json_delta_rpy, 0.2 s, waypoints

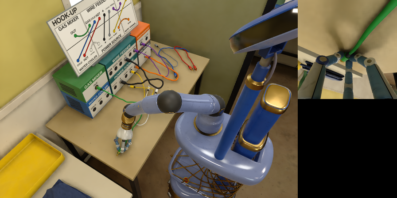R 424 353 817, -1 52 -86, -100 -2 0, 11, tips 0 -18 149, 7 10 146, -7 9 147. Base. Camera -35 719 1911, 36 -53 -76, -85 -52 -4

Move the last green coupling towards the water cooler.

{"arm": {"position": {"x": -0.6, "y": -0.1, "z": -1.7}, "rotation": {"roll": -0.2, "pitch": 0.2, "yaw": 0.1}, "grip": 0.00, "thumb": {"thumb_x": 0.0, "thumb_y": 25.6, "thumb_z": -12.3}, "index": {"index_x": -8.7, "index_y": -21.6, "index_z": -10.8}, "middle": {"middle_x": 8.8, "middle_y": -21.3, "middle_z": -9.9}}}
